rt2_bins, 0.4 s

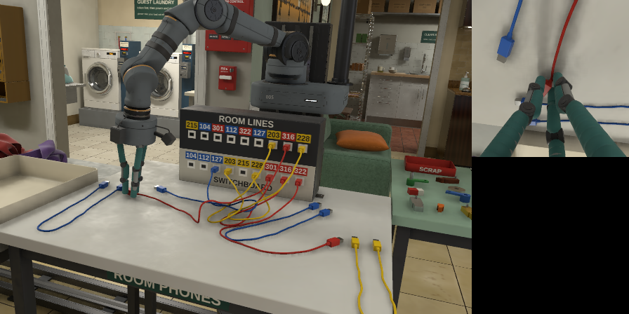R 557 -277 20, -4 -12 -99, 64 76 -11, 17. Base. Camera 1434 292 396, -92 -30 -26, -32 94 5

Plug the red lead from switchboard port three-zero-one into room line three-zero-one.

0 121 137 151 142 137 120 236 128 128 128
